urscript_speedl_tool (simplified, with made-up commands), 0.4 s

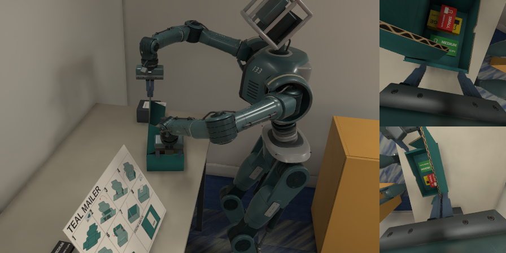R -145 699 1508, 0 100 0, -100 0 -5, 2. L -58 898 1348, -3 89 45, 100 0 6, 77. Base. Camera 986, 1 49 87, 100 -3 0

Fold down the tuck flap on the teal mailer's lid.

right: speedl(in_tool([-0.002, -0.035, 0.013, -0.93, -0.01, 0.02]), a=5)
right: rq_move(255)
left: speedl(in_tool([0.000, 0.000, 0.000, 0.00, 0.00, 0.00]), a=5)
left: rq_move(78)
set_base([0.000, 0.000, 0.000])
